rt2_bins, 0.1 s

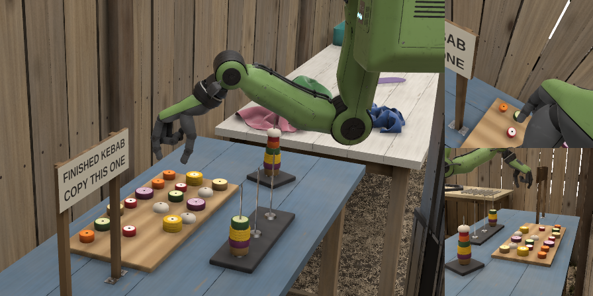R 461 -193 235, 8 19 -98, 91 -42 0, 25, tips 15 19 124, 15 75 125, 6 43 74, -10 41 66. Base. Camera 485 1280 802, -8 -93 -35, -100 8 3

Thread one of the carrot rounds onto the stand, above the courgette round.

0 146 124 124 129 129 126 187 128 128 128 128 128 128 128 128 128 128 128 128 128 128 128
